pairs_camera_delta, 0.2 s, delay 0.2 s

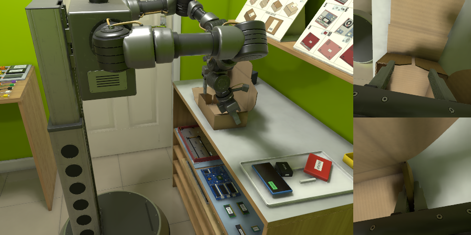R 251 11 1203, 45 72 53, 23 48 -85, 9. L 173 -127 1362, -2 87 50, 98 -9 19, 69. Base. Camera 633, 1 -87 -49

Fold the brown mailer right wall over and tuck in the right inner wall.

R: position x=+2 y=+16 z=+8 rotation rx=+0.6 ry=+1.8 rz=-3.2 grip=-1 | L: position x=-1 y=+8 z=+4 rotation rx=+0.1 ry=+0.1 rz=-0.1 grip=+1 | base forward=+0 left=+0 turn_left=+0.0
